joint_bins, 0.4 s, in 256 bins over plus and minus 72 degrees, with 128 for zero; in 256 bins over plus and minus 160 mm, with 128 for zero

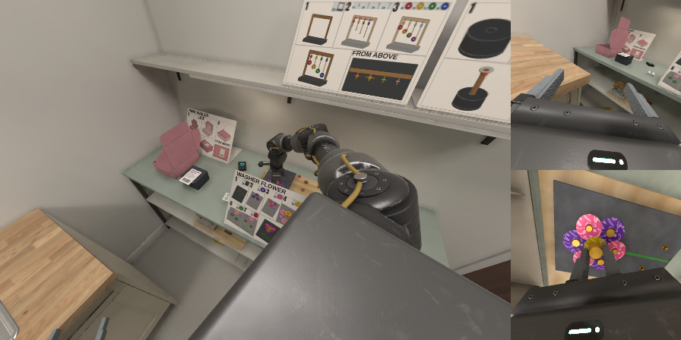R joints 58 55 -94 49 -55 6 -134, 458 -618 64, 0 0 -100, 65 -76 0, 25. L joints 15 51 -75 93 38 13 -136, 489 256 162, 82 -58 -7, -58 -81 -5, 110. Torso joints 945. Base. Head -48 45. Camera 105 -61 823, 47 -53 -71, -74 -67 0

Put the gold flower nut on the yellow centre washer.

127 127 128 126 129 129 128 0 128 128 128 128 128 128 128 255 128 128 128 128 128 128
